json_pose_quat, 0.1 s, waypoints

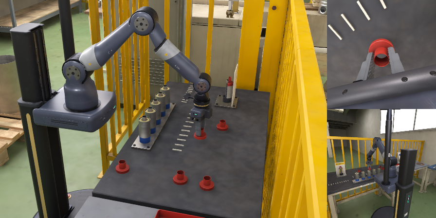R 592 32 67, 1 0 -100, 26 96 0, 29. Base. Camera 813 -1412 908, -23 86 -45, 97 26 0
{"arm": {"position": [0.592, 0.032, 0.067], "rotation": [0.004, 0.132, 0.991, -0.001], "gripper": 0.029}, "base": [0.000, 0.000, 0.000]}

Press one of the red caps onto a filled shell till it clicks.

{"arm": {"position": [0.530, 0.109, 0.107], "rotation": [-0.003, 0.131, 0.991, 0.002], "gripper": 0.000}, "base": [0.000, 0.000, -0.001]}
